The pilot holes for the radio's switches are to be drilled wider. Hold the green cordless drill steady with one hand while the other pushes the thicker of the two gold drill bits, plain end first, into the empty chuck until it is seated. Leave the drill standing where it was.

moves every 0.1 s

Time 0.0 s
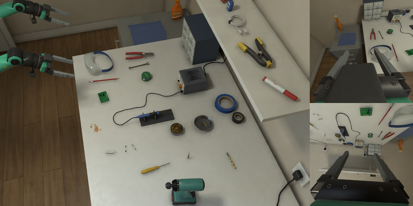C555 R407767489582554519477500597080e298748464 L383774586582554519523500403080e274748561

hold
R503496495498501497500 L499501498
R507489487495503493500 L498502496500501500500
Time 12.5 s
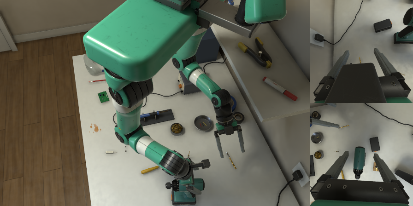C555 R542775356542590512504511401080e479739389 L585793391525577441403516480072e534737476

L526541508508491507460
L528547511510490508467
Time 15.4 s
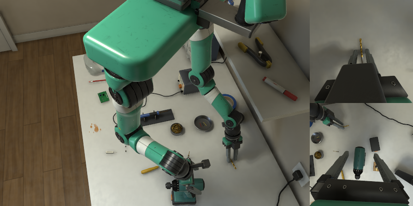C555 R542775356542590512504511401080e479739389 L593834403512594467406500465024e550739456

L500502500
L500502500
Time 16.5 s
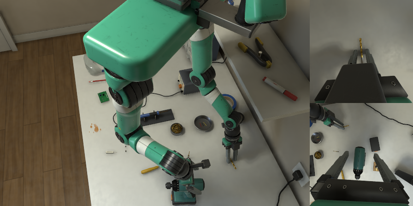C555 R542775356542590512504511401080e479739389 L593835403512594467406500465024e551739456

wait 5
L500500500500500500476
hold
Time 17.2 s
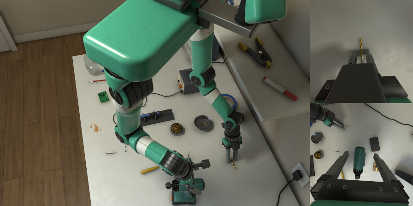C555 R542775356542590512504511401080e479739389 L593835403512594467406500465024e551739456

hold
hold
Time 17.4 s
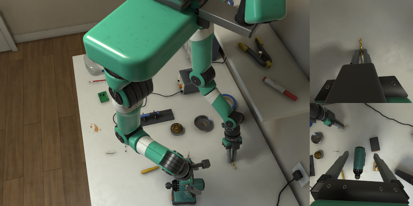C555 R542775356542590512504511401080e479739389 L593835403512594467406500465006e551739456

hold
hold
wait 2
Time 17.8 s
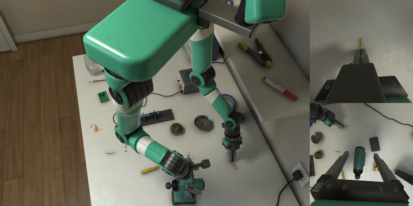C555 R542775356542590512504511401080e479739389 L593835403512594467406500465005e551739456

L500494501501499501500
L499487501501499502500
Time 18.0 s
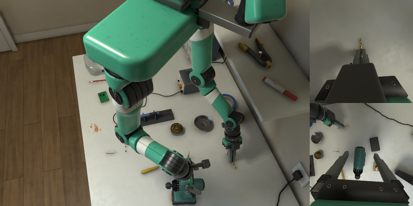C555 R542775356542590512504511401080e479739389 L593834403512594468406500465005e551739456

L498477501500500500500
L496470499497503496500
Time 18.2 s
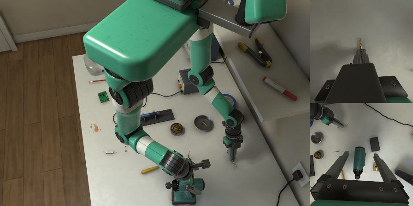C555 R542775356542590512504511401080e479739389 L593830403512594468406500465005e550739457

L486468495493510490500
L475469490489517485500
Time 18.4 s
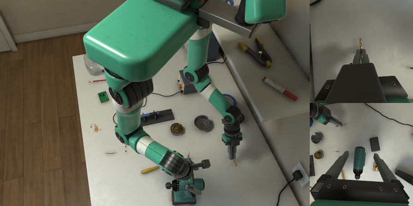C555 R542775356542590512504511401080e479739389 L591825402515592464405504470005e545739461

L464472488487522482500
L459474487487525481500
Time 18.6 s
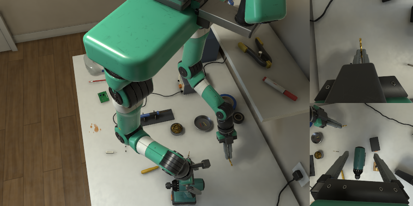C555 R542775356542590512504511401080e479739389 L585821400520587456403512481005e539739468

L457474488487527481500
L456473489488528482500
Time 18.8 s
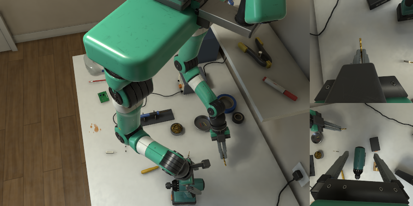C555 R542775356542590512504511401080e479739389 L578817398521582447403522495005e535738474

L455472491488529482500
L454472491488529482500
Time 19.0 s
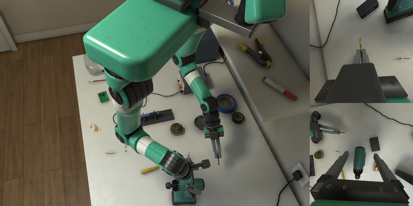C555 R542775356542590512504511401080e479739389 L571812397520577439406532508005e533736481

L453473491488529483500
L452474489489530484500
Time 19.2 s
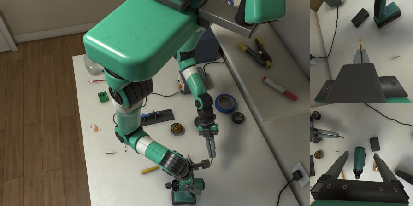C555 R542775356542590512504511401080e479739389 L564808396517571431412542521005e533735487

L450478486490531485500
L448482482491531486500
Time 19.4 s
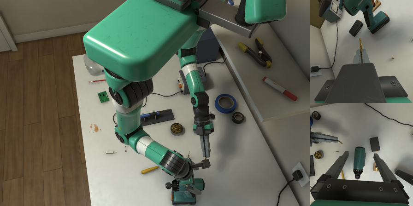C555 R542775356542590512504511401080e479739389 L557804394511566426420550533005e535734491

L444486479491532487500
L441489477492533488500
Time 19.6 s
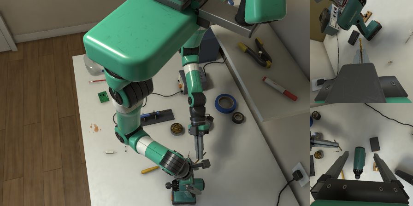C555 R542775356542590512504511401080e479739389 L548802390503562422431558543005e539733492

L436490476492533489500
L432491477492533490500
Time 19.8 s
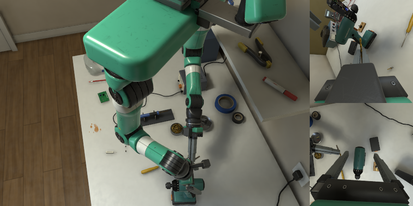C555 R542775356542590512504511401080e479739389 L539800386492559420443564552005e543734490

L428491479491532491500
L426492482491531492500
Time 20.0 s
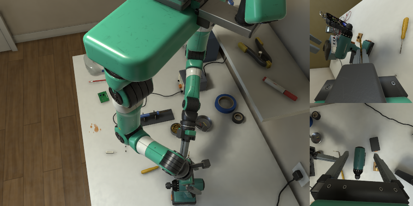C555 R542775356542590512504511401080e479739389 L528799383481556419457569558005e547735487

L425492483491529493500
L425492483492527494500
